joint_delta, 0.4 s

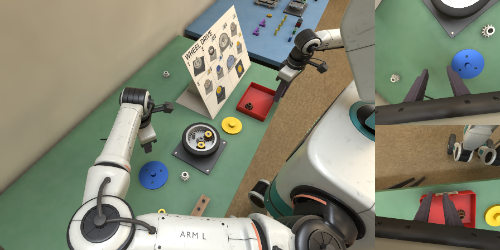R joints 81 80 -84 134 -93 89 -124, 314 -310 64, 0 0 -100, 2 100 0, 28. L joints 103 45 -108 95 -87 74 -59, 528 235 82, 14 -2 -99, -94 31 -14, 50. Torso joints 335. Base. Camera 159 397 730, 40 -41 -82, -71 -70 0

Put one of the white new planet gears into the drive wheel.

R499500499499500499499500 L474425496365482446858500 B500500500
